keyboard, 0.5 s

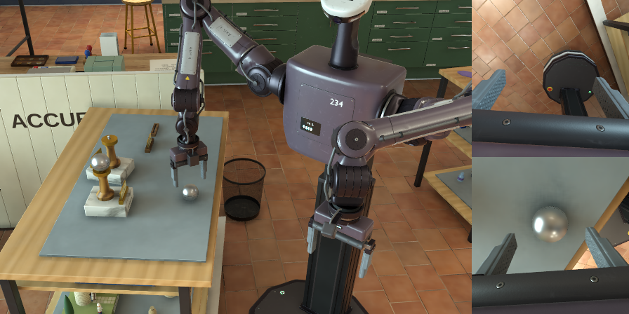R -135 944 1325, 0 100 0, 88 0 48, 87. L 227 761 781, 0 100 0, -80 0 59, 110. Base. Camera 1031, 1 54 84, 100 -2 0

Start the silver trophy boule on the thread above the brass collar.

R> a2 f55 x15 L> a1
